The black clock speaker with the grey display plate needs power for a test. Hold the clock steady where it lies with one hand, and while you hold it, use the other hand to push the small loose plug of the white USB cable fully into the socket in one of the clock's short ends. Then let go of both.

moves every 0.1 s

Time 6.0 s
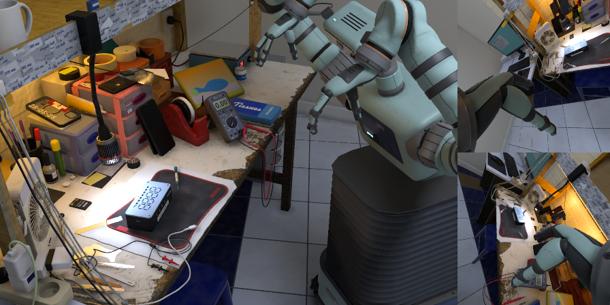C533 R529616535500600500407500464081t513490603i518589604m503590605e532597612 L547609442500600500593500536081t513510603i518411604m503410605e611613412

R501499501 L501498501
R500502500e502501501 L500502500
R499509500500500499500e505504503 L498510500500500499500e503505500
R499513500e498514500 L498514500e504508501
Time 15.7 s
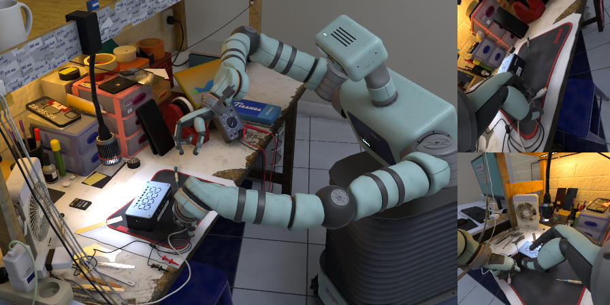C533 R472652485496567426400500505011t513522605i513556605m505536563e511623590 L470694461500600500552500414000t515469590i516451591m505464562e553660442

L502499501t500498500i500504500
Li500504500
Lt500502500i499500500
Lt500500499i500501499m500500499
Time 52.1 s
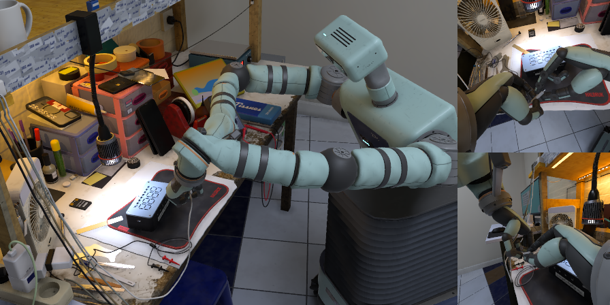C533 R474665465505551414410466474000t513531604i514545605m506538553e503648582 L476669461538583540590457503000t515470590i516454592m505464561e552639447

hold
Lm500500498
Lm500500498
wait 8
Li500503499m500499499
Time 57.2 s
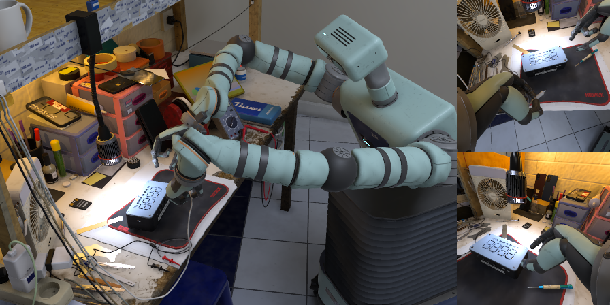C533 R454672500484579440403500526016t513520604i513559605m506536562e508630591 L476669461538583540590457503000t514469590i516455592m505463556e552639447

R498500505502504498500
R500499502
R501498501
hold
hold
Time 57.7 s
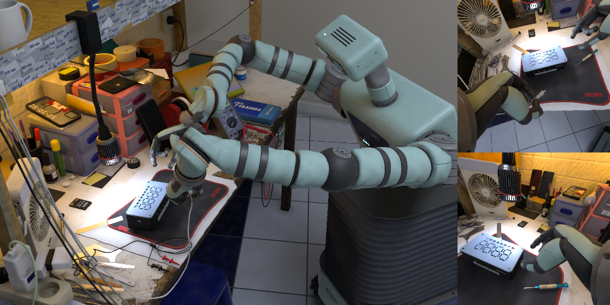C533 R453672502483580442404501529018t513518604i513561605m506536562e508629591 L476669461538583540590457503000t514469590i516455592m505463556e552639447

hold
hold
R501498499
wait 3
Rt500499501i500501501m499500501
Rt500493502i500508502m499501510
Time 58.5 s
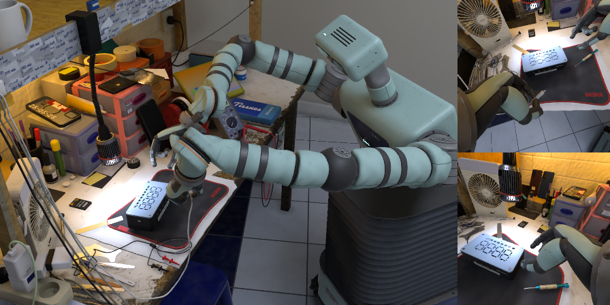C533 R453672501483580442404501529018t513518604i513561606m506536562e508629591 L476669461538583540590457503000t514469590i516455592m505463556e552639447

Rt500483501i502518501m498512529
Rt500476499i502522499m498531539
Rt500478497i502520496m498549531
Ri504512497m500538514
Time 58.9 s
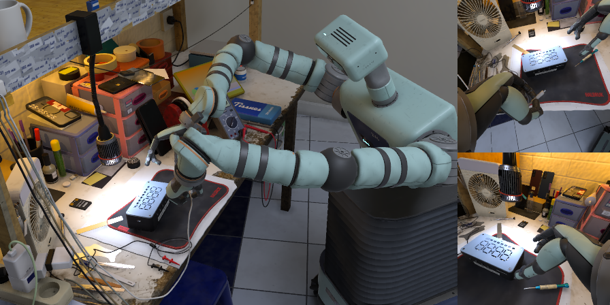C533 R453672501483580442404501529065t513496605i515584606m503564603e508629591 L476669461538583540590457503000t514469590i516455592m505463556e552639447

Rm501523502
Ri502503499m501511499
Rt500499500
Rm500504500
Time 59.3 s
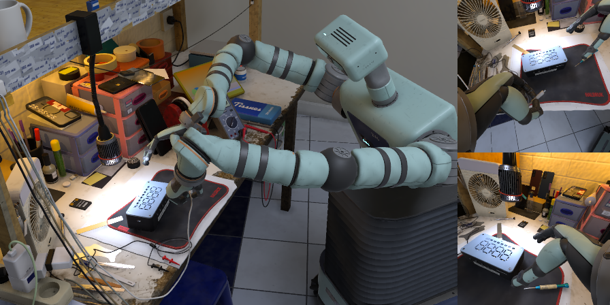C533 R453672501483580442404501529081t513490603i518586605m504588605e508629591 L476669461538583540590457503000t514469590i516455592m505463556e552639447

hold
hold
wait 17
R501501499
R500504497500500501500
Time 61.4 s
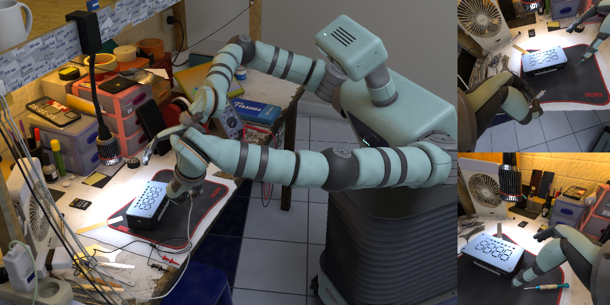C533 R453672501483580442404501529081t512490603i518587605m504590605e508629590 L476669461538583540590457503000t514469590i516455592m505463556e552639447

R499509494
R499514491
R498516489
R497516488500500501500
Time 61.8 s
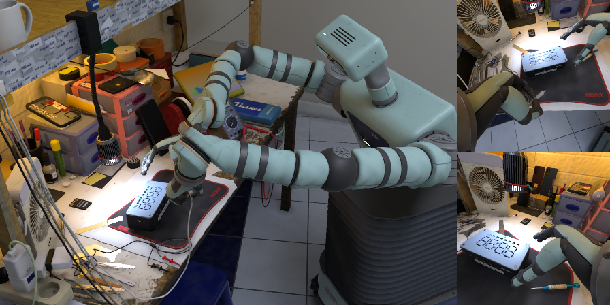C533 R452678498483580442404500529081t512490603i518587605m504590605e506633586 L476669461538583540590457503000t514469590i516455592m505463556e552639447

R498515489
R499512490e498508485
R499509492
R499507494t500503501i500499500m500497500 Lt501498500i501503498m500500501
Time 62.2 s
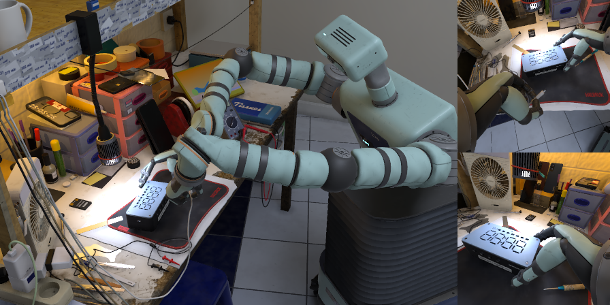C533 R451685493482580443404499529081t512490603i518588605m504590605e505636581 L476669461538583540590457503000t514469590i516455592m505463556e552639447

R500505496
R500502498
R501501499
hold
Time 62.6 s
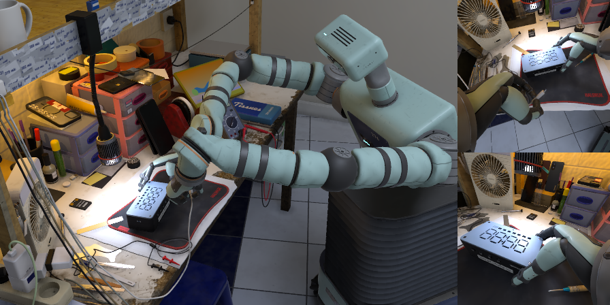C533 R450687491482580442404499529081t513491604i518585605m504587605e505637579 L476669461538583540590457503000t515470591i516455592m505463557e552639447

hold
Rt500503501i500502499m500497500
Rm500491500
Rm500487500
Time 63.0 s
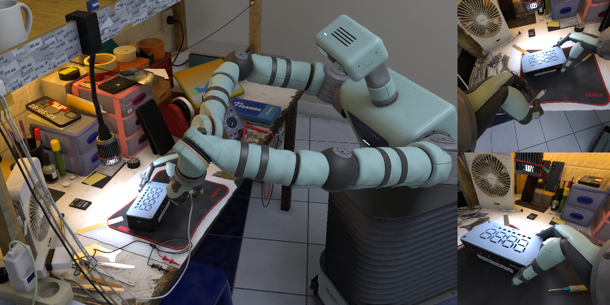C533 R450687491482580442404499529080t513491604i518586605m504582605e505637579 L476669461538583540590457503000t515470591i516455592m505463557e552639447

Rt499500500m500492501
Rt500518503i499490502m500498500
Rt501538502i499477503m500494500
Rt502552497i499468502m500488499
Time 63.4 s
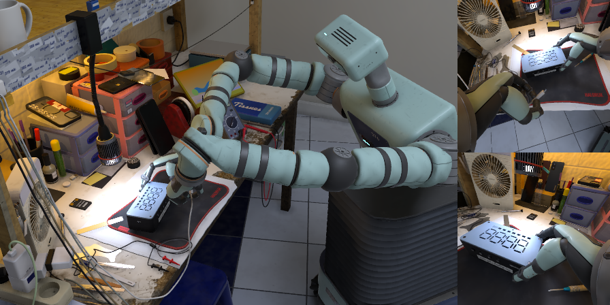C533 R450686491482580442404499529071t514497605i518583606m504577605e505637579 L476669461538583540590457503000t515470591i516455592m505463557e552639447

R501501500i499468501m500487499
R501503500
R501504500i498470501m500487499
R501505500
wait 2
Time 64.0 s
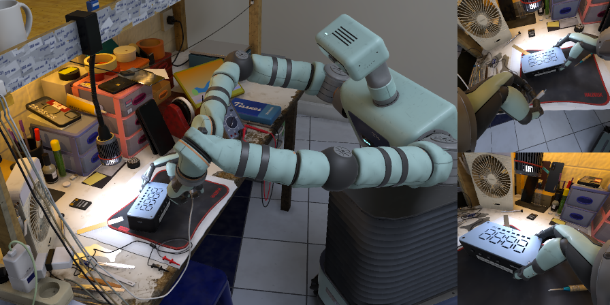C533 R450687491482580442404499529068t514499605i519582606m504576606e505638579 L476669461538583540590457503000t515470591i516455592m505463557e552639447

L501500499499500501500
L499500498499501504500
L496501498499501506500
L494502497498501508500
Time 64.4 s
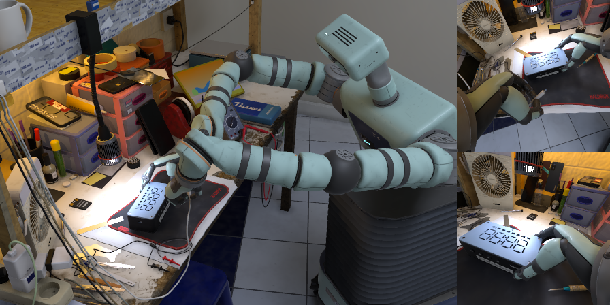C533 R450687491482580442404499529068t514499605i519582606m504576606e505638579 L474670460533586538593463503000t515470591i516455592m505463557e553640445

L492503495498501511500
L490503494497502513500
L489503493497502514500
L488504493497502515500
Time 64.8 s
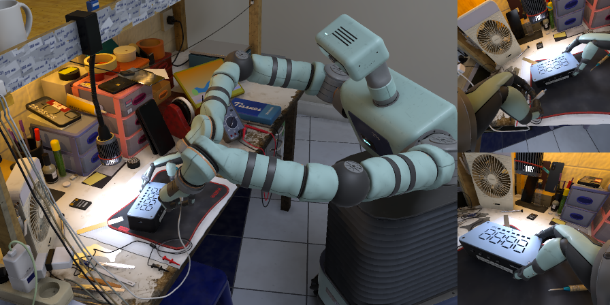C533 R450687491482580442404499529068t514499605i519582606m504576606e505638579 L469672457516593533598482502000t515470591i516455592m505463557e556642439

L488504494497502515500
L488505493497502515500
L488504493497502515500
L488504494497502515500t501497498i500502499
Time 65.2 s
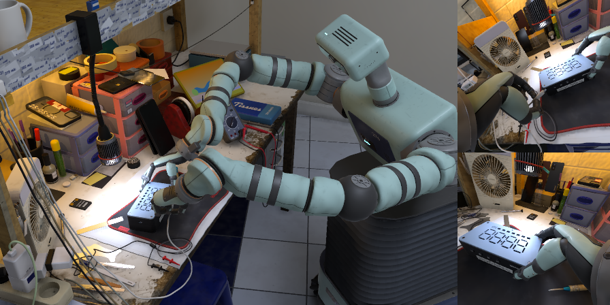C533 R450687491482580442404499529068t514499605i519582606m504576606e505638579 L462675453495596528600505499000t515470591i516455592m505463557e559647433

L488505493497501515500
L487505493497502515500
L487505494497502515500
L488506494497502515500
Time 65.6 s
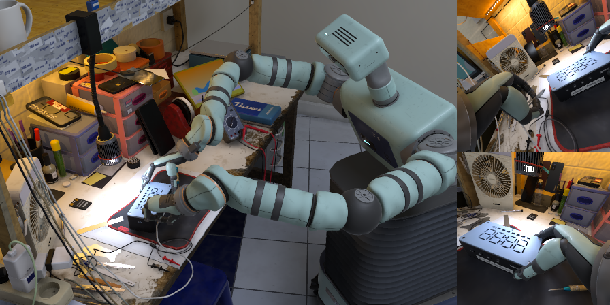C533 R450687491482580442404499529068t514499605i519582606m504576606e505638579 L455677450474594524596528495000t515469590i516455592m505463557e561652429

L487506495497502515500t500498499
L486507497497501515500e498514502
L486508499497501514500t500497499i500503498
L485508502497502514500t500498499m500500499
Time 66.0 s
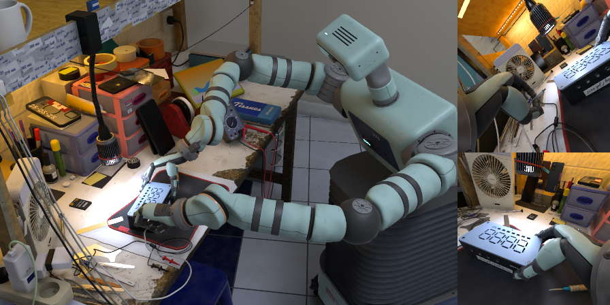C533 R450687491482580442404499529068t514499605i519582606m504576606e505638579 L448680448455587520587548490000t515469590i516455592m505463557e561658429

L485509505497502514500
L486509506497502513500t500497499
L488507507498502511500i501503498
L491506506498501509500
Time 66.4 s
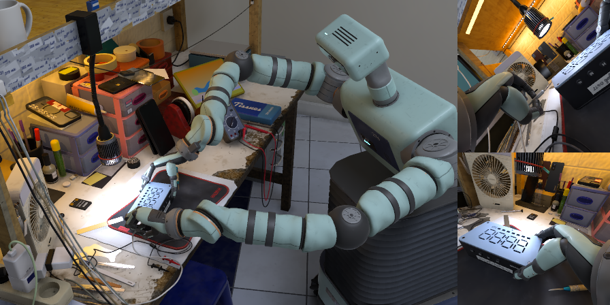C533 R450687491482580442404499529068t514499605i519582606m504576606e505638579 L441684450440578518577562485000t515469590i516455592m505463556e558667434

Rt500544496i497470500m500488498 L494504505499500506500i500503499
L497502504499500504500t500498499i500502499
L499500502m500500501
hold
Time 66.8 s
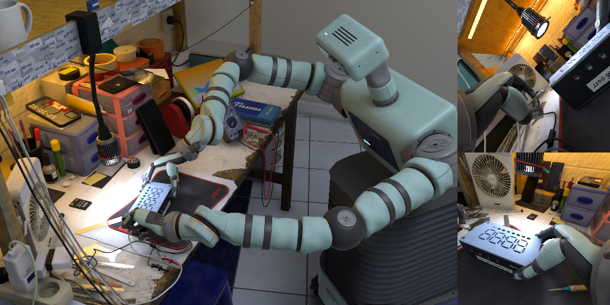C533 R450687491482580442404499529068t514499605i519582606m504576606e505638579 L439685451436575518574566485000t515469590i516455592m505463556e557670437

hold
L503500502500500502500
L503502503501500503500
L503503504501499504500
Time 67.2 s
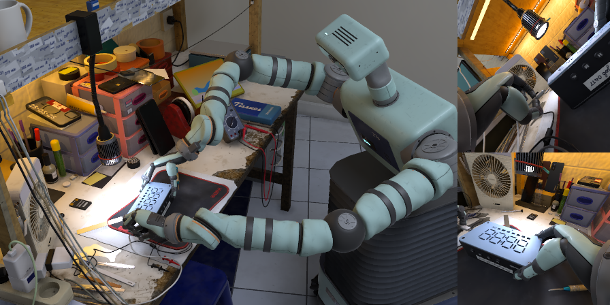C533 R450687491482580442404499529068t514499605i519582606m504576606e505638579 L439686452434573518571568485000t515469590i516455592m505463557e557672437

L503503505501499505500
L503503505501500504500
L503502505500500503500
L503500504
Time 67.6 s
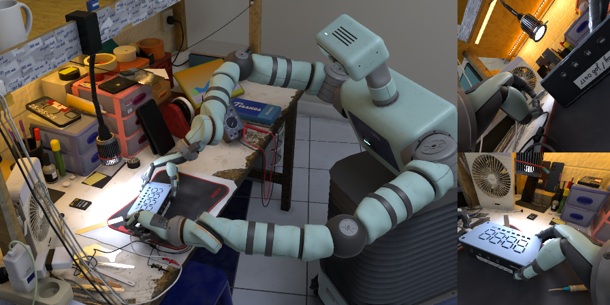C533 R450687491482580442404499529068t514499605i519582606m504576606e505638579 L439687453430569518568572486000t515469590i516455592m505463557e559675436

L503499504
hold
hold
L503499501
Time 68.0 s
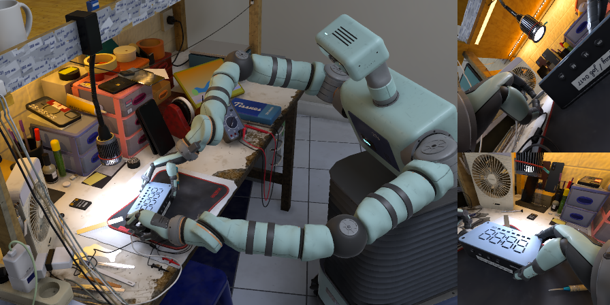C533 R450687491482580442404499529068t514499605i519582606m504576606e505638579 L440687454430569518567573486000t515469590i516455592m505463557e559675436

hold
hold
L502499502
L502499503
L503499504
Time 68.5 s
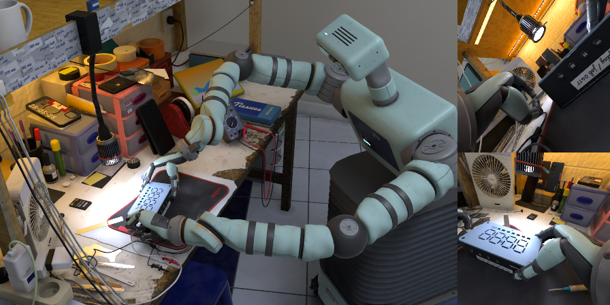C533 R450687491482580442404499529068t513499605i519582606m504576606e505638579 L440688454430569518567573486000t515469590i516455592m505463557e559675436

L503498504
L503498504
L504499505501499500500
L504499505
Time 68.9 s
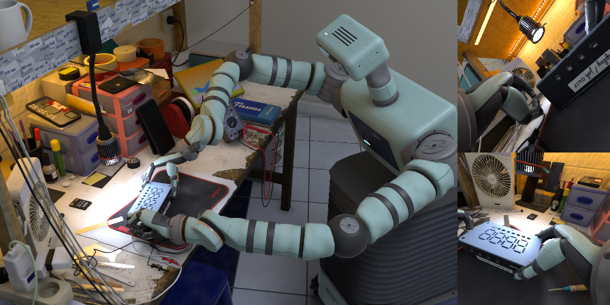C533 R450687491482580442404499529068t513499605i519582606m504576606e505638579 L440688455430569518567573487000t515469590i516455592m505463557e559673435

L503499505501499500500
L503499504
hold
R500505500 Lt501497499i501504498
